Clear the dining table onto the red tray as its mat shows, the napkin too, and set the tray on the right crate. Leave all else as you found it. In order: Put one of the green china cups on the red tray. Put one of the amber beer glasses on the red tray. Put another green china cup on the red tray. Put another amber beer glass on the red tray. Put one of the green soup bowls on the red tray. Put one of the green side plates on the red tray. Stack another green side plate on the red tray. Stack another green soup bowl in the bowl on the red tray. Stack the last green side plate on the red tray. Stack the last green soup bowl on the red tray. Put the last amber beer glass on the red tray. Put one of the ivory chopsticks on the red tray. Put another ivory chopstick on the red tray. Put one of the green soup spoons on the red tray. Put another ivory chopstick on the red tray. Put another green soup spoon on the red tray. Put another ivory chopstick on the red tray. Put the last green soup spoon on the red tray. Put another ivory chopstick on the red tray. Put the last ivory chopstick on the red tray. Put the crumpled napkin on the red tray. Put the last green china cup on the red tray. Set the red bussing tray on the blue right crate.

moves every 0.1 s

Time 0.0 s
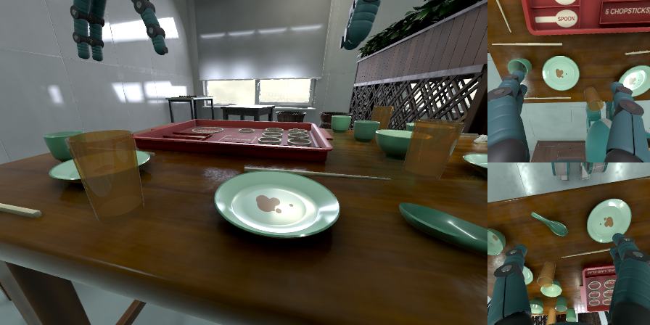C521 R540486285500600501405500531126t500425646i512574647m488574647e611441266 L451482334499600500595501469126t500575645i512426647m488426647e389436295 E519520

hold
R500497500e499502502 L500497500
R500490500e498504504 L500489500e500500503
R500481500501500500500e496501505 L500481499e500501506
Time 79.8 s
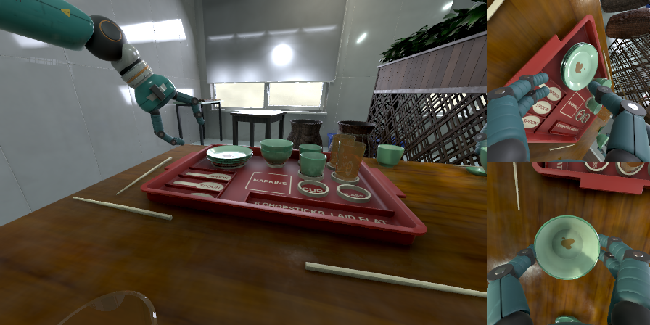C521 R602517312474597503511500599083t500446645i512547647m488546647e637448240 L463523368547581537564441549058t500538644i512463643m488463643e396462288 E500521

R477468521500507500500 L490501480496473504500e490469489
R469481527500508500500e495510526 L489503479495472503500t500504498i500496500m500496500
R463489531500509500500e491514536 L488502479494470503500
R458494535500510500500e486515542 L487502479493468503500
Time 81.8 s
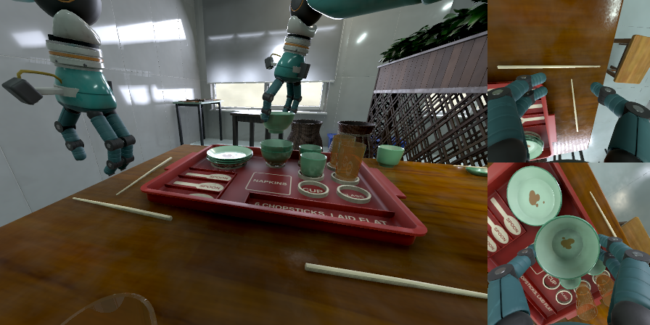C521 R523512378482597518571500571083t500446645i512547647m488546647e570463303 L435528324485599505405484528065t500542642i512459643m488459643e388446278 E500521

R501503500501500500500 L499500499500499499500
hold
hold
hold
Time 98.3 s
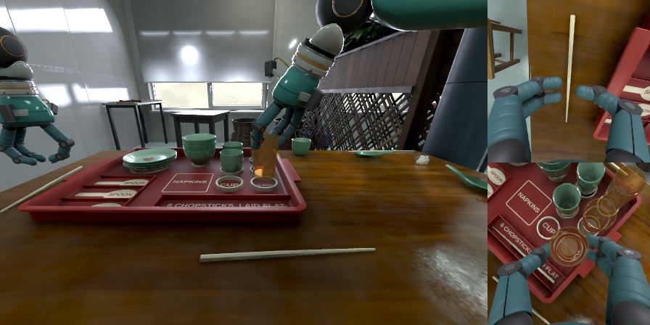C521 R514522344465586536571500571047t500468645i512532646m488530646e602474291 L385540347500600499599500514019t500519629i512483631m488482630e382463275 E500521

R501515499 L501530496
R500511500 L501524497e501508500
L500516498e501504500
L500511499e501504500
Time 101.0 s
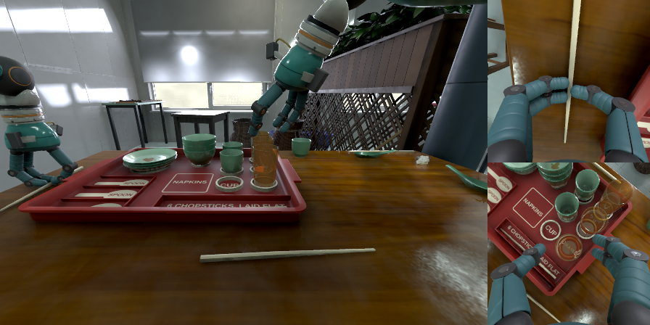C521 R514514344465586536571500571071t500455646i512544646m488544646e602470292 L385550346500600500599500514002t500511629i512492631m488492630e383467276 E500521

L500490501t500497498m500503499
L500486500
L499479499
L500474500
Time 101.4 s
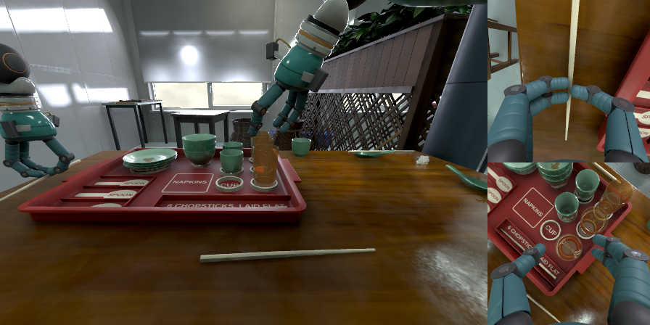C521 R514514344465586536571500571071t500455646i512544646m488544646e602470292 L385544346500600500599500514001t500511629i512493631m488493630e382463275 E500521

L500473500
L500480500
L500491500
R500500500
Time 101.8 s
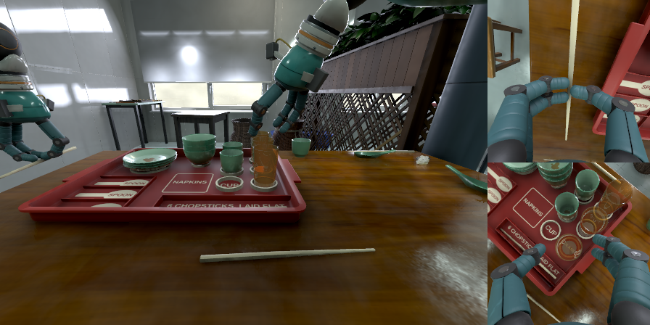C521 R514514344465586536571500571071t500455646i512544646m488544646e602470292 L385535346500600500599500514001t500511629i512493631m488493630e381460273 E500521

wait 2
Rt500498501i500502501m500502501
Rt500491502i500509502m500509502
Rt500481502i500519502m500517502
Rt500477500i500524500m500525500
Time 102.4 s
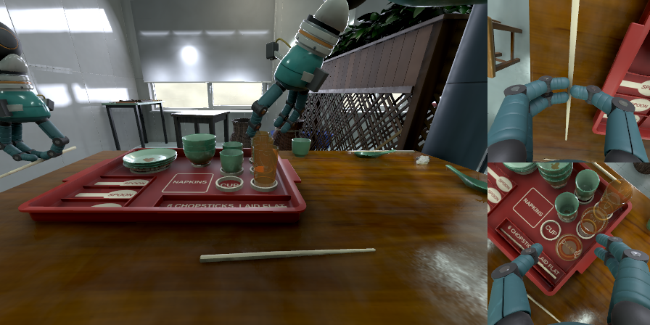C521 R514514344465586536571500571088t500446648i512552649m488552648e602470292 L385535346500600500599500514001t500511629i512493631m488493630e381460273 E500521

Rt500480498i500519498m500518499
Ri500513498m500514498
Rt500493499
Rt500496499
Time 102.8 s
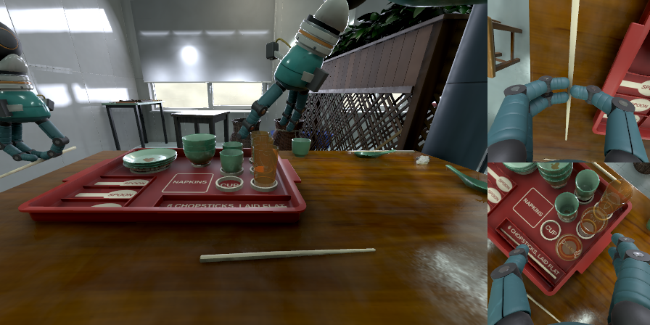C521 R514514344465586536571500571126t500427646i512573647m488572647e602470292 L385535346500600500599500514001t500511629i512493631m488493630e381460273 E500521

hold
Rt500511500i500491500m500491500
R500499500t500512500i500488500m500488500
Rt500511500i500489500m500489500
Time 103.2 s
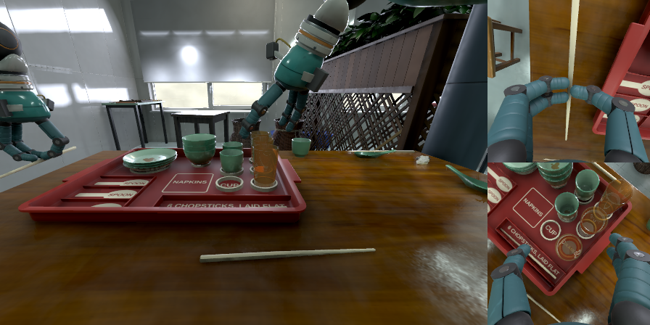C521 R514514344465586536571500571115t500433646i512566647m488566647e602469292 L385535346500600500599500514001t500511629i512493631m488493630e381460273 E500521

Rt500508499i500490499m500490499
Rt500506500i500490500m500489500
Rt500506500i500489500m500489500
Rt500506500i500489500m500488500
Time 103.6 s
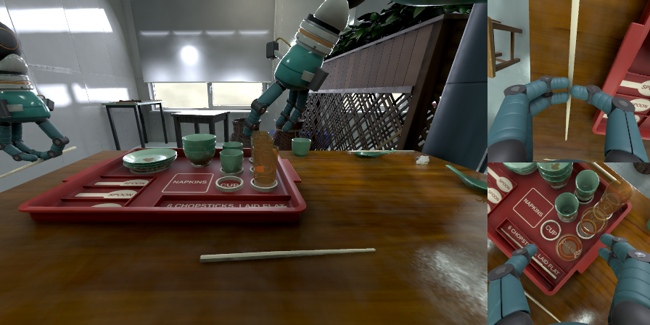C521 R514514344465586536571500571094t500442646i512554647m488553647e602469292 L385535346500600500599500514001t500511629i512493631m488493630e381460273 E500521

Rt500507500i500489499m500488497
Rt500507500i500489494m500489493
Rt500508500i500488489m500488487
Rt500508498i500488485m500488487
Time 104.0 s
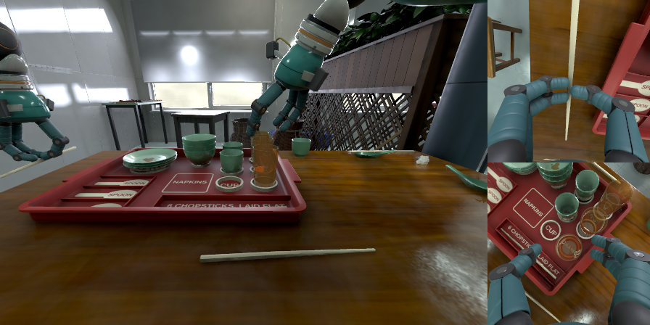C521 R514514344465586536571500571071t500450646i512539642m488538640e602469292 L385535346500600500599500514001t500511629i512493631m488493630e381460273 E500521

Rt500509494i500489489m500489490
Rt500509491i500490494m500490495
Rt500510488i500490498m500491498
Rt500511489i500494500m500495500
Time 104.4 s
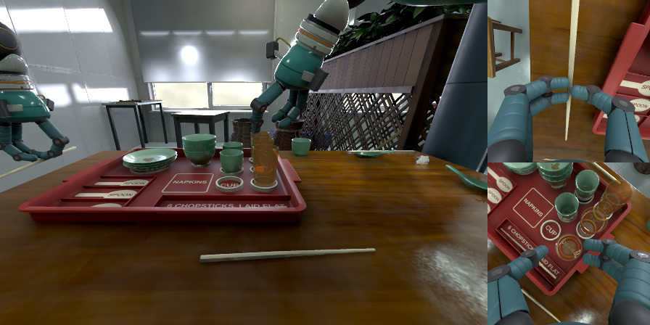C521 R514514344465586536571500571046t500462637i512526631m488525631e602469292 L385535346500600500599500514001t500511629i512493631m488493630e381460273 E500521

R506501500499497499500t500510492i500495499m500496500 L503495499500501500500
R520503502497489497500t500508496i500497500 L509482498500505500500
R535505505496481495500t500506499 L521475495500511500500
R547507506495473493500t500505500i500499500 L541483490500519500500
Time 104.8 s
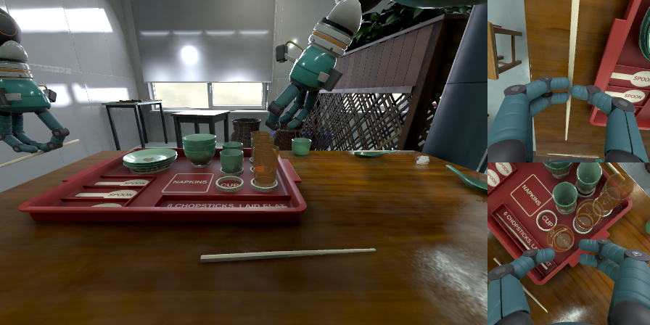C521 R522515345464589527559499581031t500473629i512521631m488522631e606469289 L390529345500600500600500506001t500511629i512493631m488493630e380457272 E500521

R553509507495469491500t500504500 L557494487500525500500
R555509507496467490500t500505499i500498499m500498499 L562499485500527500500e505494505
R555508507497466489500t500499500i500499500m500499500 L562500485500527500500e510494511
R554508506498466488500t500501499i500498499m500498499 L562500485500527500500
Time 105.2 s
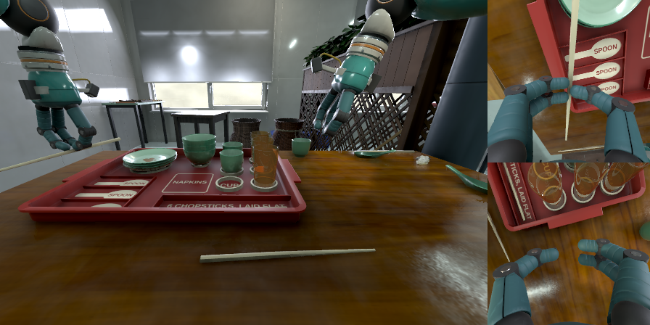C521 R546518347469595504514500599026t500478629i512520630m488520630e610468286 L416527339500600501594501467001t500511629i512493631m488493630e382454274 E500521

R554509506500466488500t500500501i500501500m500501500 L562500484499527500500
R554508506502467488500 L562498485499528499500
R555508505503467489500m500501501 L562499485500528499500
R555508505504466489500e507494494 L562499485500527500500e527501524
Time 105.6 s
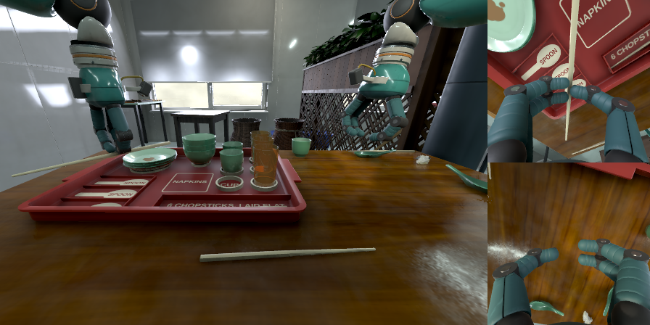C521 R570522350486599495465500594026t500477630i512521630m488521630e611468285 L443527332500600500572500431001t500511629i512493631m488493630e390455282 E500521

R554509505505466490500 L562500485500527500500e532499524
R554508505506467491500 L562500485500527500500
R555509504507467491500 L562499485500527499500
R555509504508466493500 L562499484500527499500
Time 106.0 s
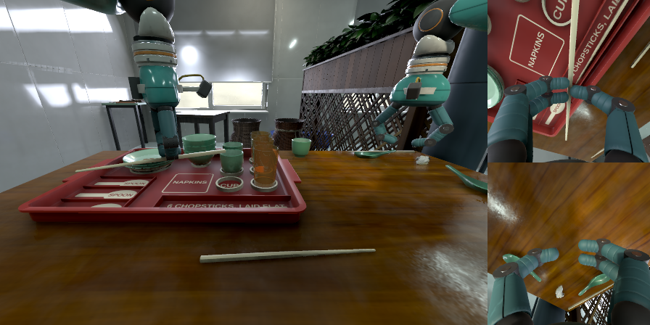C521 R594526352501600501424500565026t500478630i512521630m488521631e617466280 L471527326500600500538500407001t500511629i512493631m488493630e405456293 E500521

R554508504509466494500 L560500485500526500500
R555509504510467495500 L555503487500525500500
R554509504510467497500 L543505490500520499500
R551508504510469498500 L522507494500510499500
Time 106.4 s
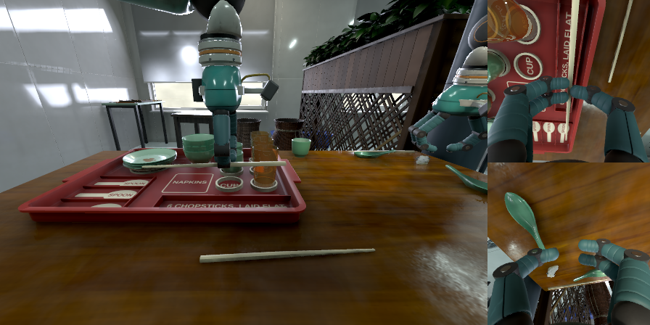C521 R618530354503598517402499520026t500478630i512521630m488521631e626467270 L494528321500600500502500400001t500511629i512493631m488493630e423459300 E500521

R541506503509475498500 L506507498
R525503501505485499500e506500490 L500506500
R512502501502493500500e502498497 L499503501500500500500e501498500
R504501501501496500500
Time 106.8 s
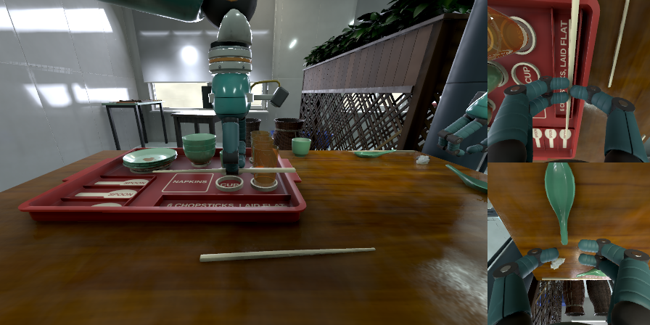C521 R631532356498596526400500495026t500478630i512521630m488521631e629467266 L496530320500600500500500400001t500511629i512493631m488493630e425459300 E500521

R502500500
hold
hold
hold
hold
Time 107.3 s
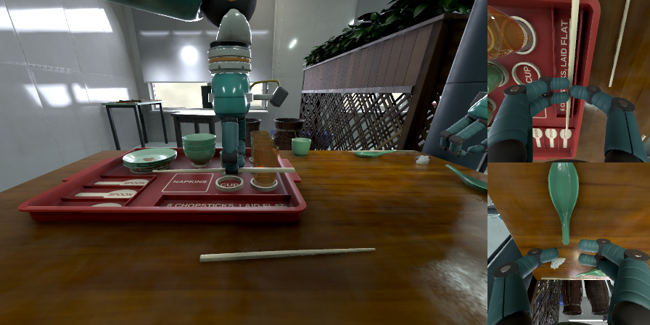C521 R631532356498596527400500493026t500478630i512521630m488521631e629467266 L496530320500600500500500400001t500511629i512493631m488493630e425459300 E500521

R501510496500501500500 L502511501496500496500
R502521492500502500500 L503521502492499492500
R503526492500502500500 L504526503491499491500
R502524495500502500500 L503524504492499492500
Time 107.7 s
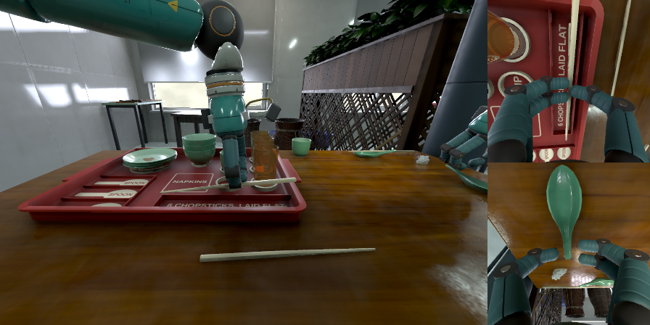C521 R632540353499596527400500496026t500478630i512521630m488521631e630469264 L497539321511599489500489401001t500511629i512493631m488493630e423466300 E500521

R501519497500501500500 L501520502495500495500
R500513499 L498514500
R500507500 L495508500
L492504500
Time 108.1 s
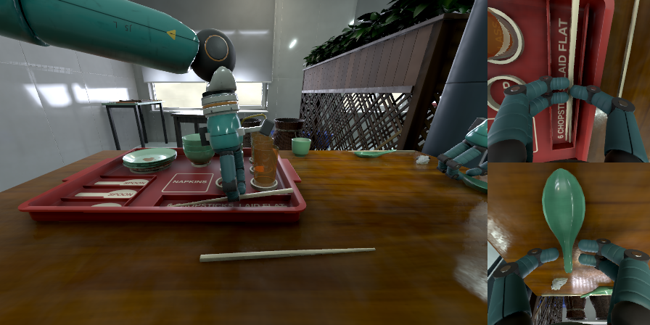C521 R633546353499596527400500496026t500478630i512521630m488521631e630472264 L496544321514598486500486401001t500511629i512493631m488493630e422471300 E500521

L494501500
hold
hold
Rt500505500i500496501m500496500 Lt500498499i500502499
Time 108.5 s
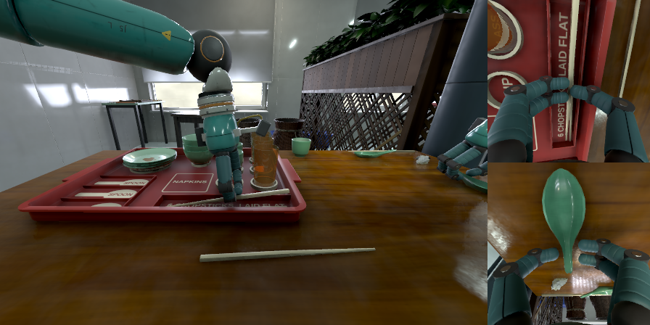C521 R633546353499596527400500496026t500478630i512521630m488521631e630472264 L495545321514598486500486401001t500511629i512493631m488493630e421471299 E500521

Rt500506500m500495500 L500499500t500499500i500501500m500501500
Ri500495500m500495500 L500498500t500501500i500499500m500499500
Rt500503500i500494500m500495500 L500498500t500502500i500497500m500497500
Rt500502500i500494500m500495500 Lt500504500i500496500m500496500
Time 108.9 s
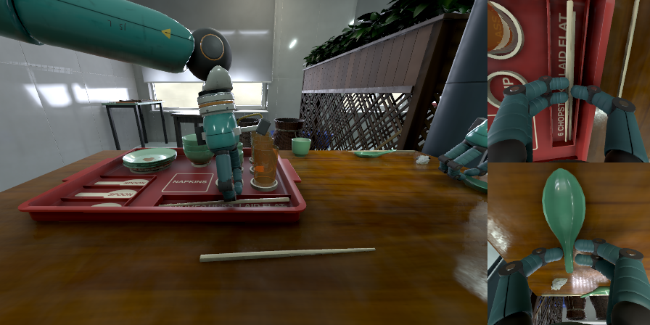C521 R633545353499596527400500496015t500483630i512515631m488515631e630472264 L495544321514598486500486401003t500512629i512491631m488492630e421471299 E500521

Rt500503500i500495500m500495500 L500496500t500504500i500493500m500494500
Rt500501500i500500499m500495500 L500483500m500495500
Rt500500499i500499499m500499499 L500473500
Rt500502497i500497498m500499498 L500480500
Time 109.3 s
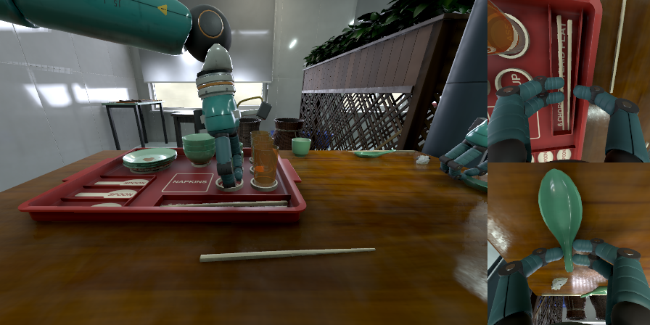C521 R633545353499596527400500496013t500483630i512514631m488512631e630472264 L495536321514598487500487401012t500515629i512486631m488486630e420468299 E500521

Rt500503497m500499498 L500493500
Ri500496499m500498499
L500500500
Ri500498500
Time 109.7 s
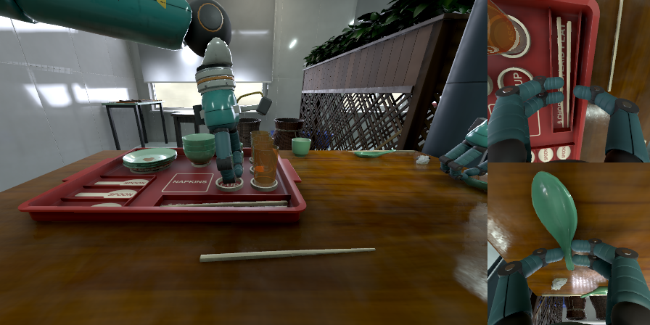C521 R633545353499596527400500496010t500484629i512511630m488512630e630472264 L495536321514598487500486401012t500515629i512485631m488486630e420467299 E500521

Rt500503499m500498499
hold
R500499500m500497499
R500495500
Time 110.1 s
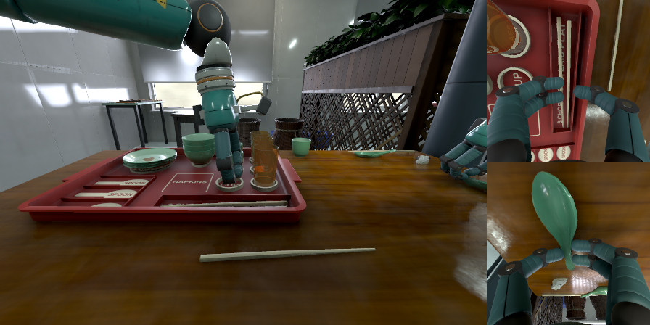C521 R633545353499596527400500496010t500485629i512511630m488511630e630472264 L495536321514598486500486401013t500515629i512485631m488486630e420467299 E500521

R500491500
R500488500
R497486501
R486484504500497500500
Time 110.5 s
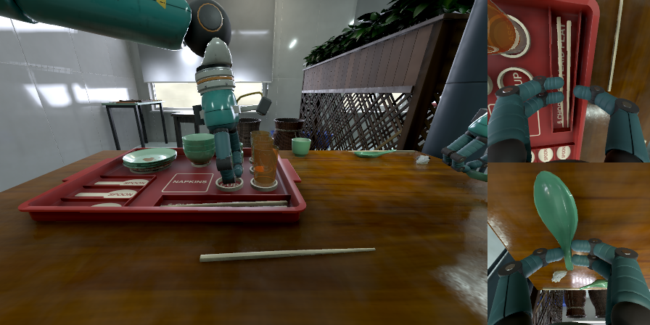C521 R631540353499596527400500496009t500484629i512511630m488511630e630470263 L495536321514598486500486401013t500515629i512485631m488486630e420467299 E500521

R472483507500493500500
R457485510500490500500e494494510
R448487513500489500500
R444488514499488500500
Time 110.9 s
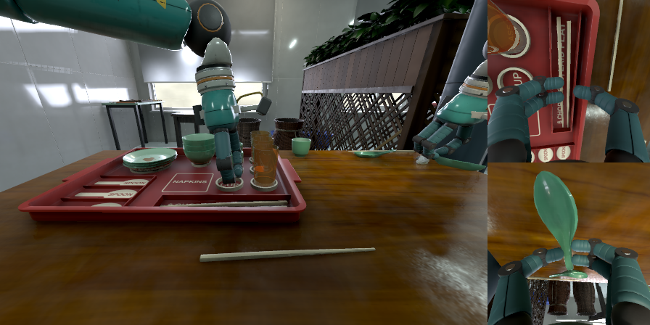C521 R612533357495596527402500481009t500484629i512511630m488511630e628468267 L495536321514598486500486401013t500515629i512485631m488486630e420467299 E500521

R444487514500488501500
R444487513500488501500
R444487513500488500500e481500522
R444488514500488500500e477499525
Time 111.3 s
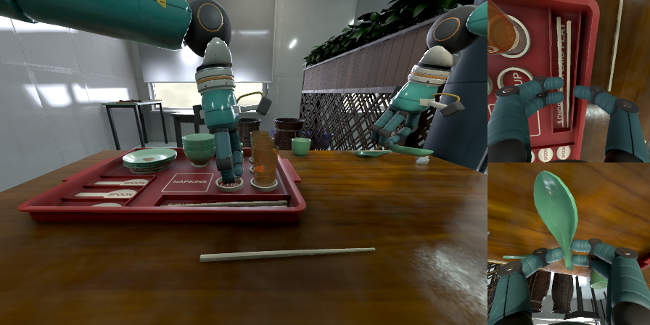C521 R587527363490596525407500463009t500484629i512511630m488511630e620469277 L495536321514598487500486401013t500515629i512485631m488486630e420467299 E500521

R444488514500488500500e474500526
R444488513500488500500i500497499m500499500e472500525
R445487513500488501500e469499526
R444487514500488501500
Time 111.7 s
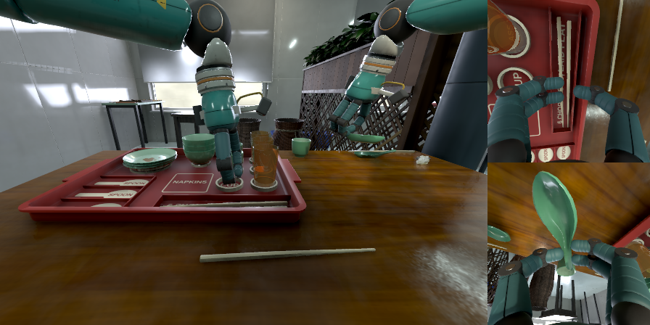C521 R562522369485596523415499447009t500484629i512511630m488511630e608468288 L495536321514598486500486401013t500515629i512485631m488486630e420467299 E500521

R444488514500488500500
R445487514501488500500
R447488513501489500500
R456490510500491500500
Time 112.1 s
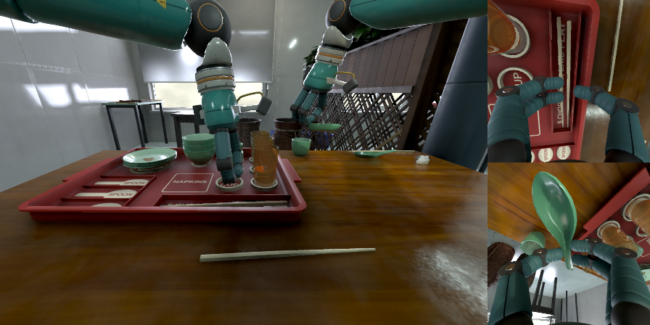C521 R538517374481596520426500433009t500484629i512511630m488511630e590468298 L495536321514598486500486401013t500515629i512485631m488486630e420467299 E500521

R467492507500493500500
R483496504
R495499502
hold
hold
